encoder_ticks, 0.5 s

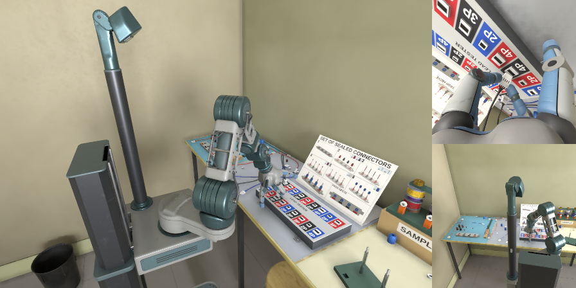R joints 51 -93 23 125 18 8 -58, 540 68 80, 48 2 -88, -5 100 0, 18, tips 0 -18 157, 104 0 153, 0 19 157, -104 0 152. Torso joints 592. Base. Camera -29 -686 731, 31 86 -40, 93 -36 -5
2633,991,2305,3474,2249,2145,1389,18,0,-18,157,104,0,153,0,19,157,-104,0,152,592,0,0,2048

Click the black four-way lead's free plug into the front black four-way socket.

2624,983,2312,3473,2270,2151,1464,3,0,-15,156,104,0,153,0,12,154,-104,0,152,592,0,0,2048
